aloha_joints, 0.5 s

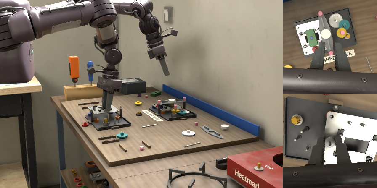R joints 103 -8 -115 81 -70 25 154, 406 73 76, -16 -7 -98, -42 91 0, 19. L joints 106 21 -107 69 -69 6 -51, 669 117 201, 34 -6 -94, -18 -98 0, 16. Torso joints 727. Base. Camera 222 -1383 487, 21 95 -24, 98 -22 -1
[1.858, 0.368, -1.869, 1.202, -1.205, 0.098, -0.884, 0.15, 1.792, -0.141, -2.008, 1.413, -1.220, 0.443, 2.681, 0.17, 0.727, 0.000, 0.000, 0.000]

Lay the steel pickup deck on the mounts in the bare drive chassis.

[1.858, 0.365, -1.868, 1.199, -1.206, 0.098, -0.883, 0.15, 1.792, -0.134, -2.007, 1.421, -1.220, 0.440, 2.680, 0.00, 0.727, 0.000, 0.000, 0.000]
